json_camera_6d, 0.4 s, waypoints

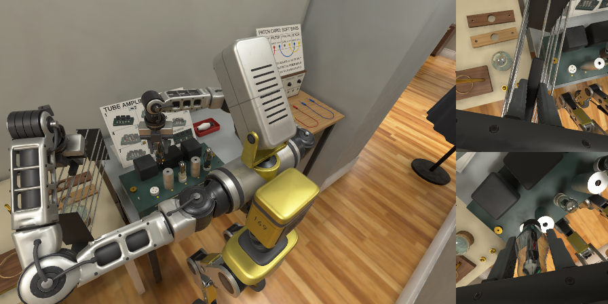R -263 -8 878, -11 72 68, 98 -4 20, 42. L -430 25 646, -20 36 91, 97 -7 24, 16. Base. Camera 885, 12 -72 -68
{"right": {"position": [-0.263, -0.008, 0.878], "rotation": [-0.165, -0.693, 0.702, 0.980, -0.036, 0.195], "gripper": 0.042}, "left": {"position": [-0.430, 0.025, 0.646], "rotation": [-0.149, -0.929, 0.339, 0.968, -0.067, 0.241], "gripper": 0.016}, "base": [0.000, 0.000, 0.000]}

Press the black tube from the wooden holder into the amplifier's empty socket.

{"right": {"position": [-0.293, 0.081, 0.886], "rotation": [0.129, -0.671, 0.731, 0.984, 0.176, -0.012], "gripper": 0.030}, "left": {"position": [-0.430, 0.024, 0.645], "rotation": [-0.142, -0.930, 0.338, 0.969, -0.062, 0.237], "gripper": 0.000}, "base": [0.000, 0.000, -0.001]}
